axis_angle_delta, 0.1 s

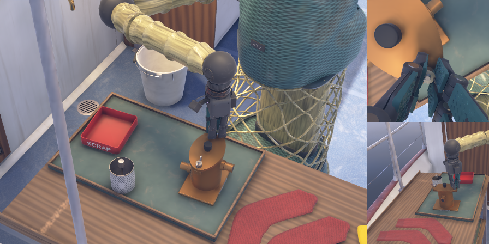R 660 186 1009, 0 1 -100, -61 -79 -1, 13. Camera 1635 904 2259, -53 -46 -71, -66 75 1

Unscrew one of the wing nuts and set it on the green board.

position: 0.0 -0.2 0.0; rotation: 0.00 0.00 1.00 25.5; gripper: 0.0
